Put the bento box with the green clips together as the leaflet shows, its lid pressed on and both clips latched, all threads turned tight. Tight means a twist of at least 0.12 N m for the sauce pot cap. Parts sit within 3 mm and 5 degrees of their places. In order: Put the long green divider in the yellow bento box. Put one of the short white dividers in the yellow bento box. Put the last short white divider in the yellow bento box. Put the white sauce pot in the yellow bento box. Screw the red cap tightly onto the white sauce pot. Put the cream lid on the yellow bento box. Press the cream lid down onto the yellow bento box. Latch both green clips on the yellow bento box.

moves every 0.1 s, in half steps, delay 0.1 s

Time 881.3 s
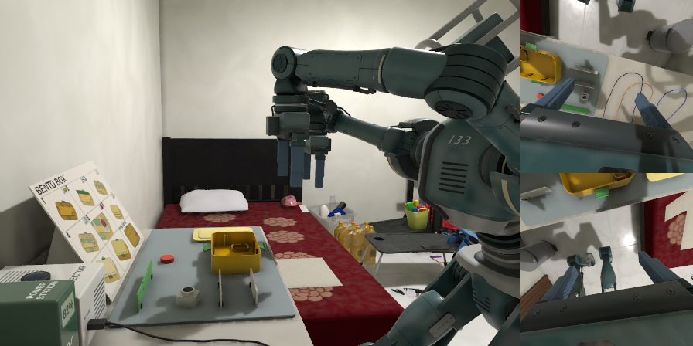C509 R537549509501600500484500599110e558506580 L514534434500600500515500401110e570489385

hold
B501498500
B505494500
B511489499
B517483499
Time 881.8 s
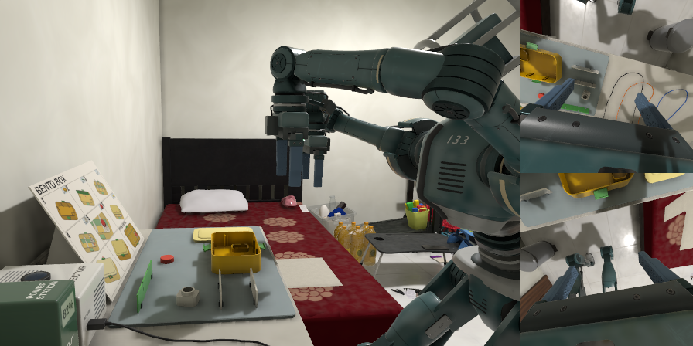C509 R535549511501600500485500599110e556506582 L512534436500600500515500401110e567489387

B522478499
B526473499
B529470498
B532467498
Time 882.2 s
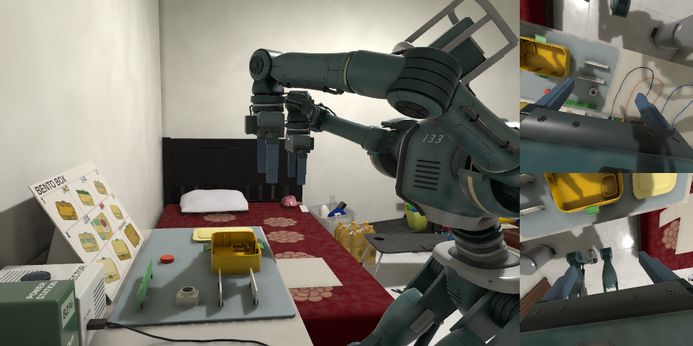C509 R523549521501600500485500599110e545506592 L500534446500600500514500401110e555489396

B534464498
B536463498
B536462497
B535463497
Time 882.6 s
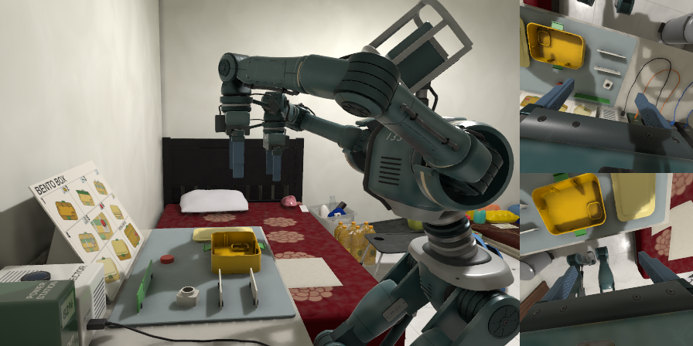C509 R506549535501600500486500599110e528506606 L482534460500600500513500401110e537489410

B534465498
B532468499
B529470499
B524474498
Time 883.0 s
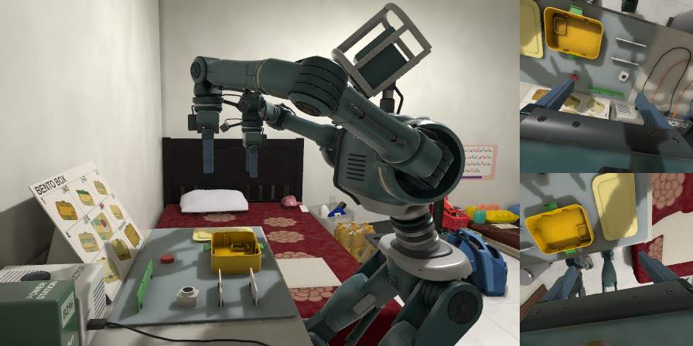C509 R490549547501600500486500599110e513506618 L466534472500600500513500401110e521489422

B520479498
B515484499
B510489500
B505495500
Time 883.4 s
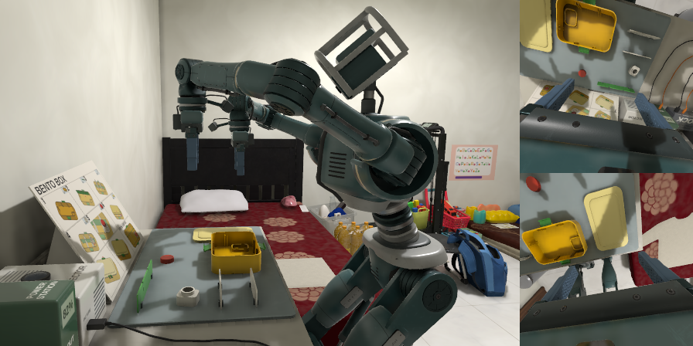C509 R483550554501600500486500599110e506506625 L458534479500600500513500401110e513489429

hold
hold
hold
hold
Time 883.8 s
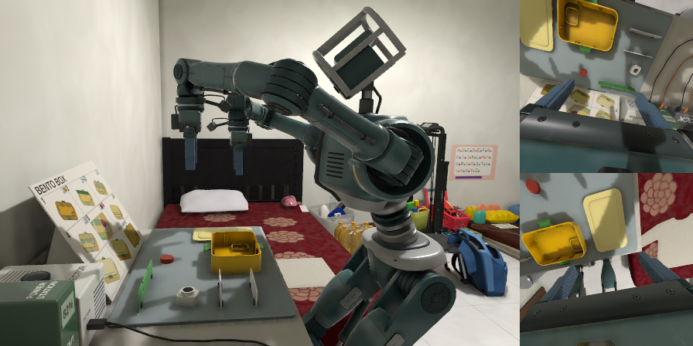C509 R483549554501600500486500599110e506506625 L458534479500600500513500401110e513489429

hold
hold
R505500522 L494510496500488500460
R509500548 L489522494500478500460
R513500577 L484532492500470500460
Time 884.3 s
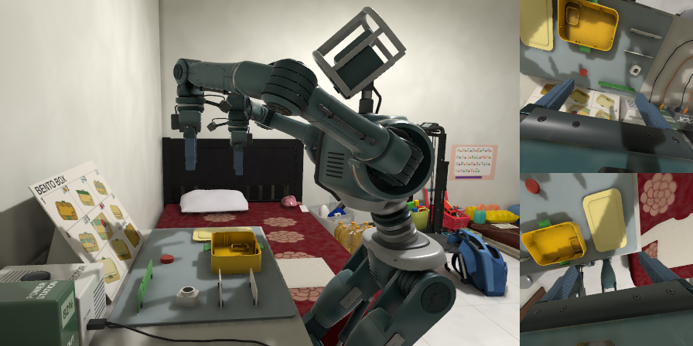C509 R483549557501600500486500599110e509507629 L458536479500600500518500402102e513490429

R516500589 L481534491500466500460
R513500579 L480538489500462500460
R511500558 L480538489500462500460
R506500530 L480538489500462500463
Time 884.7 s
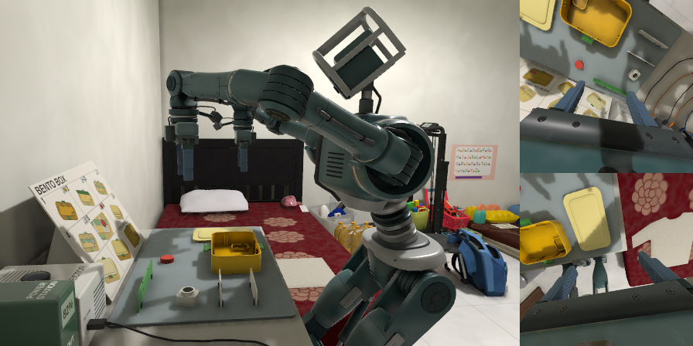C509 R486549574500600500487500599110e521513639 L454543477500600500542500409066e511493429

R502500510 L478538490500462500500
L478538490500460500500
L480540489500462500500
L480538489501462502500
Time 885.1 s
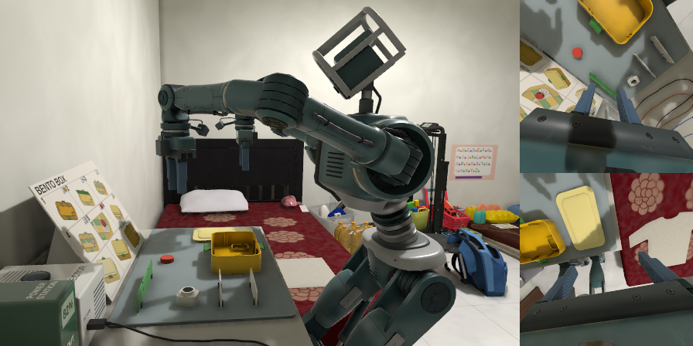C509 R486549576500600500487500599110e522513640 L449551474501600500566499425034e509497429

L480538489501462502500e493510505
L480538489500462500500
L478536490500462500500
L478538490500462500500
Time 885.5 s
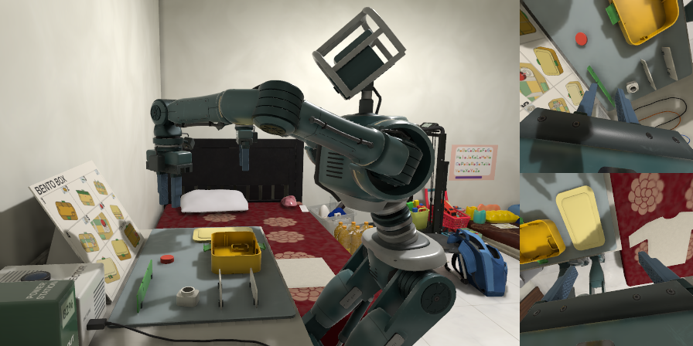C509 R486549576501600500487500599110e522513640 L445559472500600500584500446034e507500431

L480538489500462500500
L480538489500462500500
L480538489500460500500
L480538489500462500500
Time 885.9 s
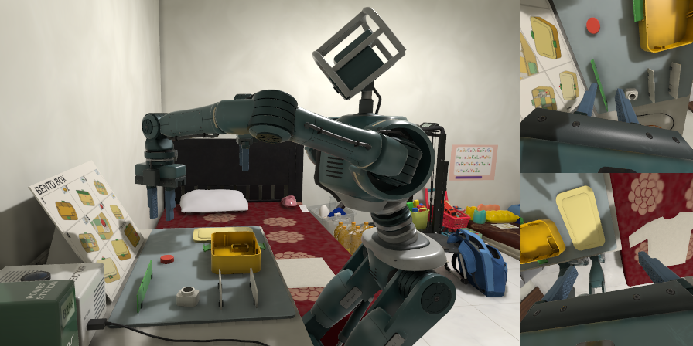C509 R486549576501600500487500599110e522513640 L441567470500600500596500472034e505504432

L478538490501462502500
L478538490501462502500
L480540489500462500500
L485544491500470500500
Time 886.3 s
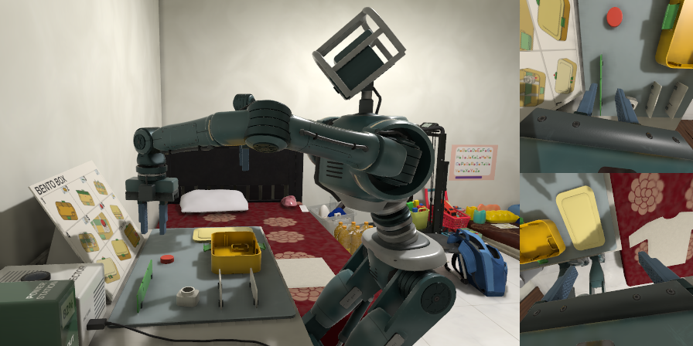C509 R486549576501600500487500599110e522513640 L436576467500600500600500500034e503509435

L490548496500480500500
L495538498
L497528499
L499518498
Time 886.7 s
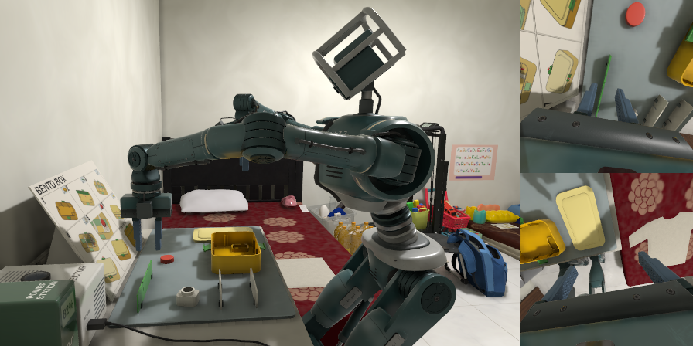C509 R486549576501600500487500599110e522513640 L435584466500600500599500513034e502514436

L500512500500500500500
L500506500
hold
L500502500
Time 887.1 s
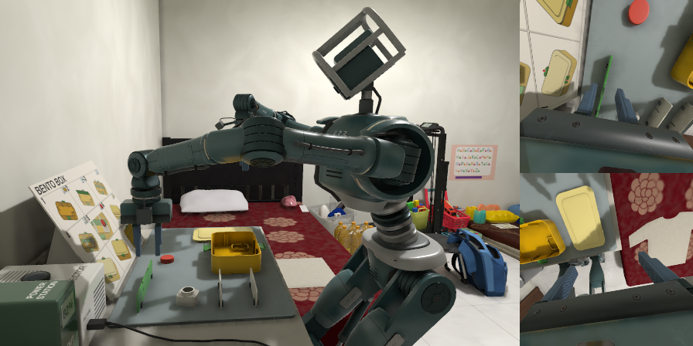C509 R486549576501600500487500599110e522513640 L435587466500600500599500513034e501515436

hold
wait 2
L499514498500500500486
L497530497
L497540497
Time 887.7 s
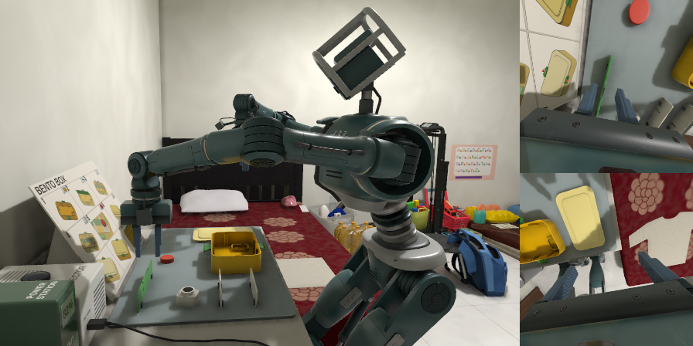C509 R486549576501600500487500599110e522513640 L434589466500600500599500513034e501517436

L499540498e498514505
L499536498
L500530500
L500518500
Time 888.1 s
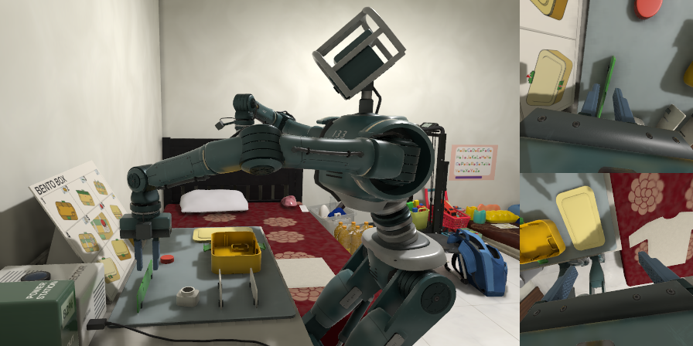C509 R486549576501600500487500599110e522513640 L434597466500600500599500513020e500520437

hold
hold
L500500500500500500480
hold
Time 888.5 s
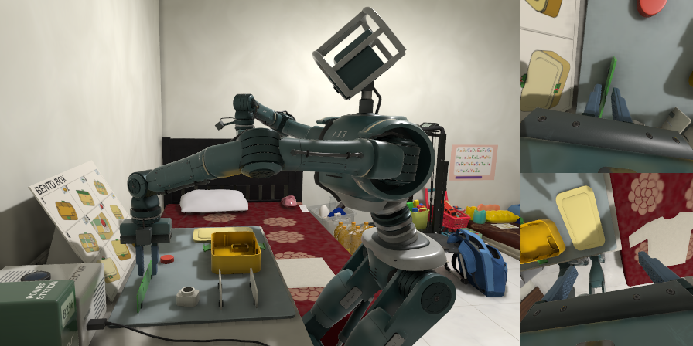C509 R486549576501600500487500599110e522513640 L434598466500600500599500513017e500520437

hold
hold
L500496500
L500478500
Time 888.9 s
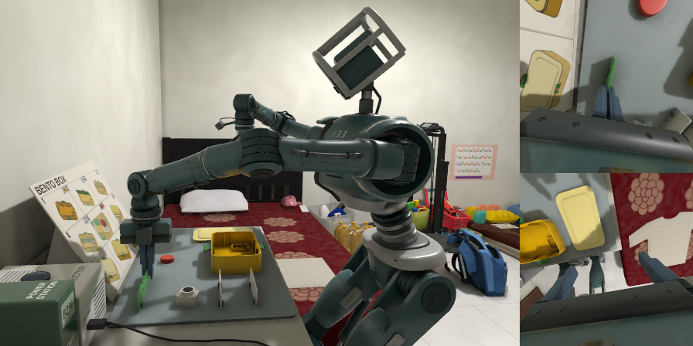C509 R486549576501600500487500599110e522513640 L434598466500600500599500512002e500520437

L500452500
L500424500
L502408504
L513408516
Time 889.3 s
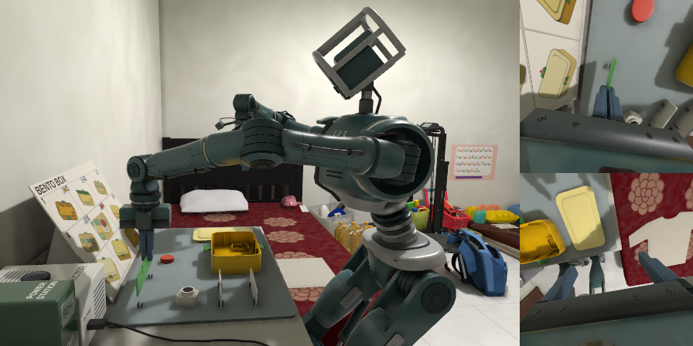C509 R486549576501600500487500599110e522513640 L434584466500600500599500513002e502513436

L529422533
L546452552
L559480569
L567496576e509466505
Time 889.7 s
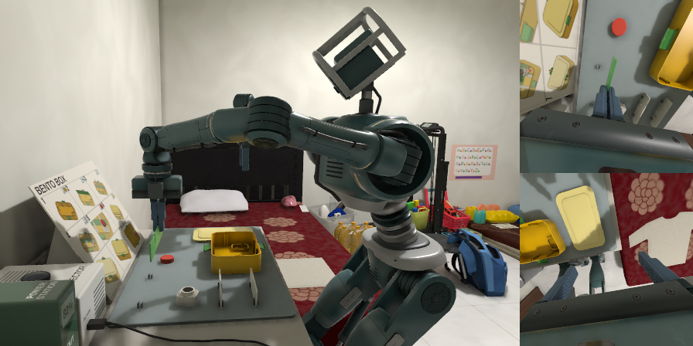C509 R486549576501600500487500599110e522513640 L443573476500600500599500513002e504504434

L567498576500500500500
L567498576
L565498577
L565498577
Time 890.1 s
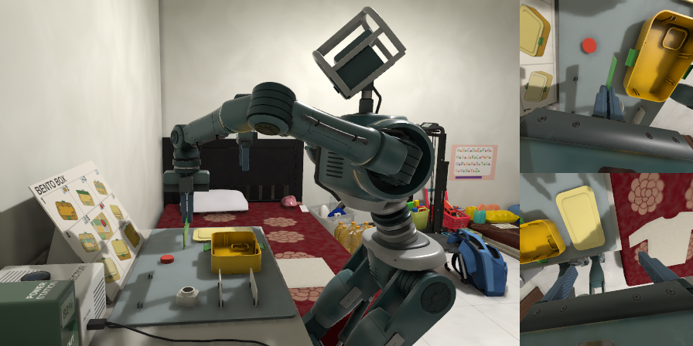C509 R486549576501600500487500599110e522513640 L457572492499600500599501513002e505498438

L567496576
L567498576
L564500575
L553508565
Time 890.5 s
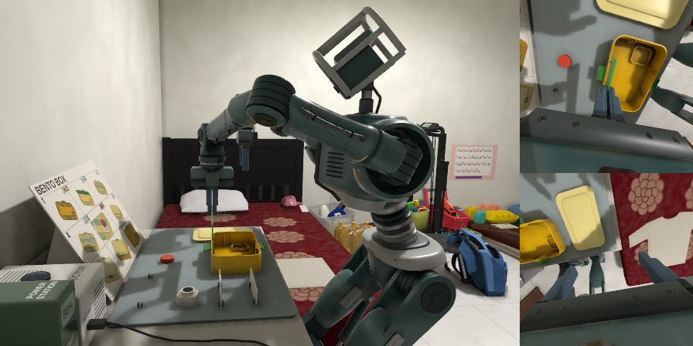C509 R486549576501600500487500599110e522513640 L471572509500600500599500513002e505494445

L542520549e496494536
L525536529
L509544511
L501540502
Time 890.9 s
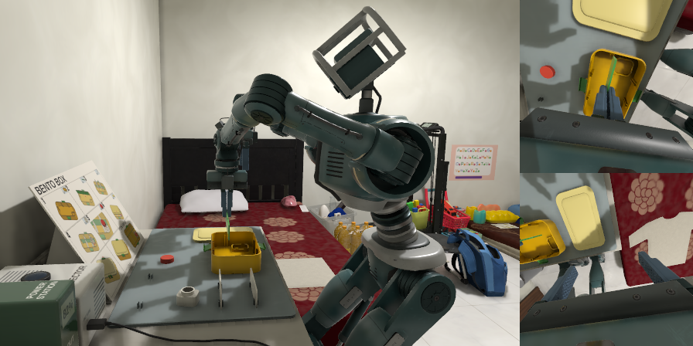C509 R486549576501600500487500599110e522513640 L477578516500600500599500513002e503495451

L499528498
L499518498
L500512500
hold
